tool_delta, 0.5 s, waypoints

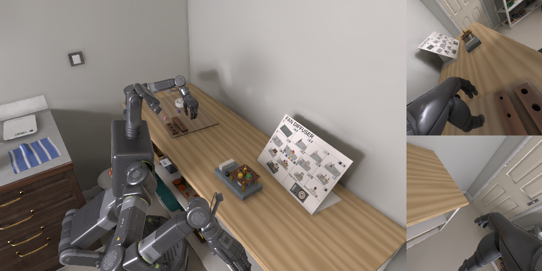R 79 850 478, 0 100 0, 87 0 -49, 96, tips 15 -12 123, 21 106 124, 4 106 125, -13 107 122, -28 104 102. L -93 935 1493, 1 100 0, -63 1 77, 46, tips 15 -16 125, 24 -77 125, 6 -77 126, -10 -40 66, -21 -39 59. Base. Camera 1033, -1 59 81, 100 1 0

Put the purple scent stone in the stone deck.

R500499499500500500500t500500500 L451698535499500464501t500500500r500500500l500500500 B500500500
